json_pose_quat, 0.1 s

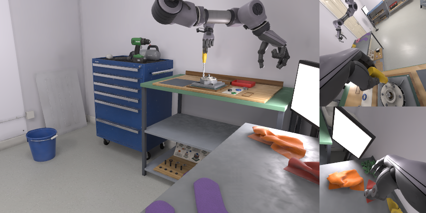R 380 -400 1120, 0 0 -100, 98 -18 0, 53, tips 15 13 124, 24 81 125, 5 81 126, -11 40 66, -27 38 59. L 383 409 1111, 0 -5 -100, 36 93 -5, 19, tips 16 -28 124, 22 -63 126, 5 -60 125, -12 -43 56, -28 -40 51. Base. Camera -215 -1330 1243, 15 95 -29, 99 -15 1
{"right": {"position": [0.380, -0.400, 1.120], "rotation": [0.000, -0.767, -0.642, 0.000], "gripper": 0.053, "thumb": [0.015, 0.013, 0.124], "index": [0.024, 0.081, 0.125], "middle": [0.005, 0.081, 0.126], "ring": [-0.011, 0.040, 0.066], "little": [-0.027, 0.038, 0.059]}, "left": {"position": [0.383, 0.409, 1.111], "rotation": [0.003, 0.182, 0.983, -0.026], "gripper": 0.019, "thumb": [0.016, -0.028, 0.124], "index": [0.022, -0.063, 0.126], "middle": [0.005, -0.060, 0.125], "ring": [-0.012, -0.043, 0.056], "little": [-0.028, -0.040, 0.051]}, "base": [0.000, 0.000, 0.000]}

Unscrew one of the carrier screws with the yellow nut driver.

{"right": {"position": [0.380, -0.401, 1.121], "thumb": [0.015, 0.012, 0.124]}, "left": {"position": [0.384, 0.409, 1.109], "rotation": [0.005, 0.182, 0.983, -0.025], "gripper": 0.004, "thumb": [0.020, -0.065, 0.108], "index": [0.020, -0.037, 0.114], "middle": [0.005, -0.044, 0.117], "ring": [-0.012, -0.042, 0.056], "little": [-0.027, -0.040, 0.051]}}
